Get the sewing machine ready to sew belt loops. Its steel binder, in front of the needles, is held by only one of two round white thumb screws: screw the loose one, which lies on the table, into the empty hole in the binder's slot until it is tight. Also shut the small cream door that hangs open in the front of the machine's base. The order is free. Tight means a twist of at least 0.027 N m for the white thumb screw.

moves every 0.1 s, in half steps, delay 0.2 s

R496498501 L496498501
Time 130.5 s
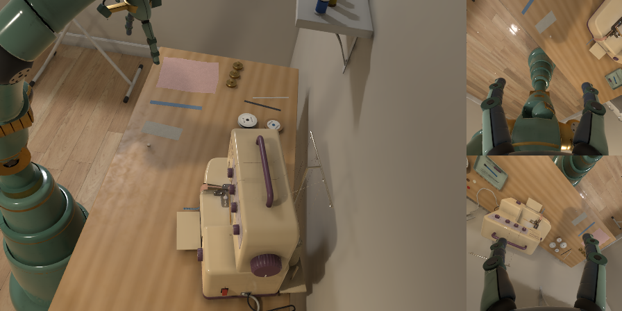C550 R468610403500600500439500579083t500451596i500549597e421597373 L435627479500600500561500420083t500550596i500451597e374597488

hold
R500504498506496499500
R508510497516488496500e502508484
R514518496527480494500e498512474
R518524497537474490500e501520464
R524528500546470485500e501530455
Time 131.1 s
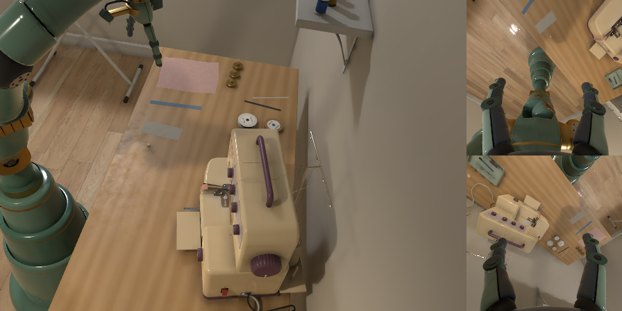C550 R469611403501600506436496577083t500450596i500549597e421598371 L435627479499600500561500420083t500550596i500451597e374597488

R529530504556466479500e502538449
R534532509563466472500e504546445
R537532517568468465500e507556442
R538528523573474461500e512566444 L496500501
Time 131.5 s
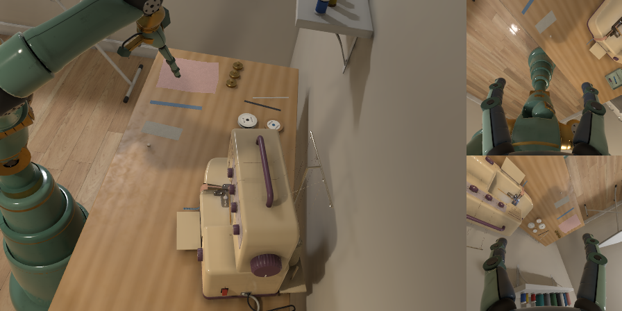C550 R475617404506591541419480556083t500450596i500549597e421604361 L435627479499600500561500420083t500550596i500451597e374598488

R541524528576482456500e517576449
R544520534574492452500e522582458
R544520540570504455500e528584469
R543524544563514460500e531586479
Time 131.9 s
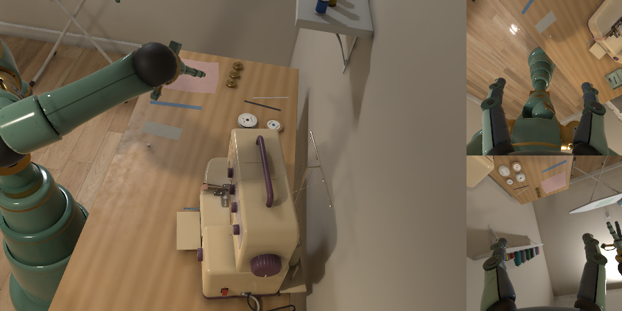C550 R485623409515552584405484527083t500450596i500549597e423619348 L436627479499600500561500420083t500550596i500451597e374597488

R540532551552524468500e537588490
R533540560539530478500e543580506
R522546567526530486500
R509554575511528492500
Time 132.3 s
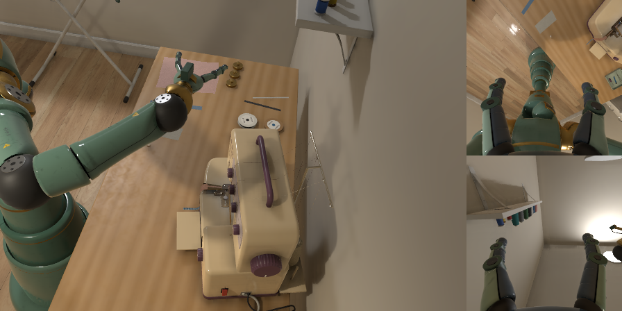C550 R494628418529506596404498529083t500450596i500549597e430637343 L436627479499600500561500420083t500550596i500451597e374597489

R494558582495524497500
R480558584486518500500
R470556579478510501500
R462554570472504502500
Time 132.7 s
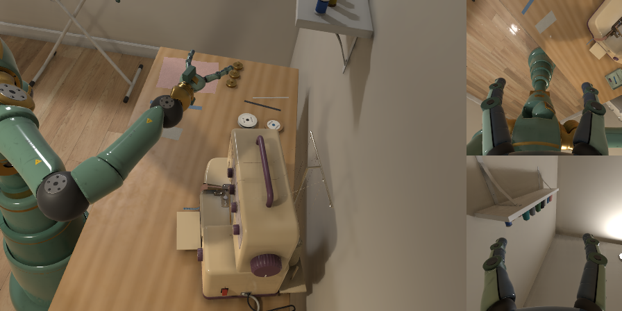C550 R499640436550489586413502550083t500450596i500549597e439652349 L436627479499600500561500420083t500550596i500451597e374598488

R458548559472502500500
R459538549475498498500
R465528536479496497500e518504526
R475516522486498498500
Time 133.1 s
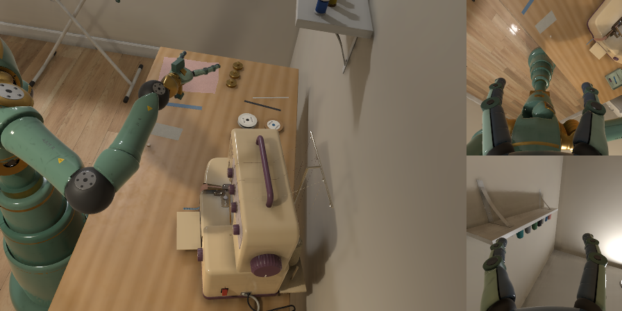C550 R493652451554504584416509553083t500450596i500549597e447658357 L436627479499600500561500420083t500550596i500451597e374597488

R487506510492500499500
hold
R496498501
hold
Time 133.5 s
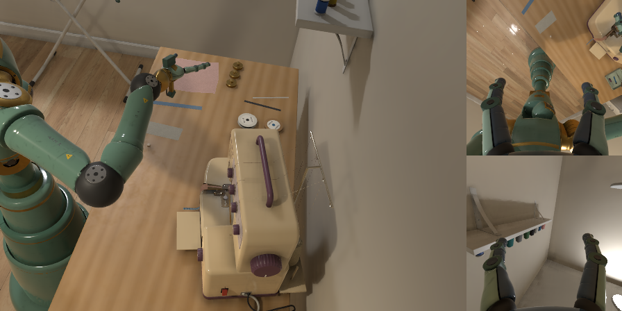C550 R487658457552515584415518550083t500450596i500549597e449659360 L435627479499600500561500420083t500550596i500451597e374597488

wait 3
R494498501
hold
hold
R496496501
hold
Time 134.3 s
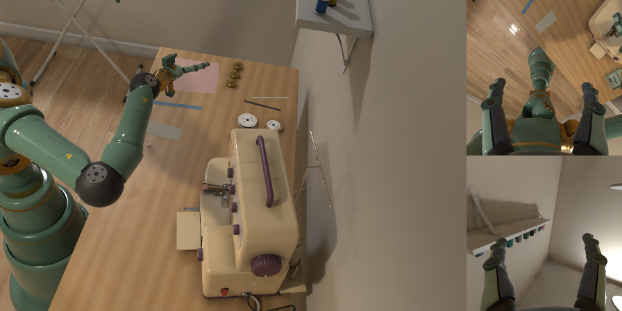C550 R486657458553515584415518550083t500450596i500549597e449659360 L436627479499600500561500420083t500550596i500451597e374597488

R496500501t500503500i500495500
R488512504497502505500t500512500i500488500
R481526509492504511500t500512500i500489500
R474540514488506514500t500510499i500490499
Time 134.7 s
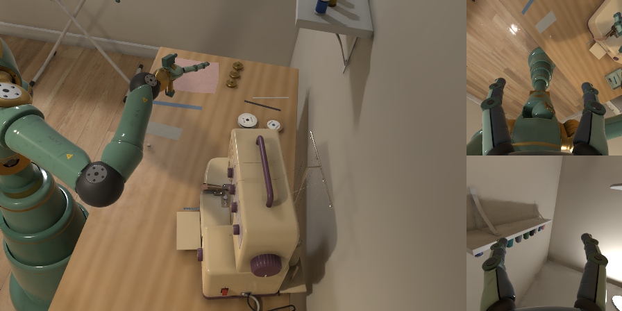C550 R486658458553516584415517550082t500453597i500546597e450659361 L436627479499600500561500420083t500550596i500451597e374597488

R467554519488506512500t500507500i500489500
R459572524488506512500t500505500i500489500
R452584528488504514500t500505500i500488500
R450588528488504514500t500505500i500493500
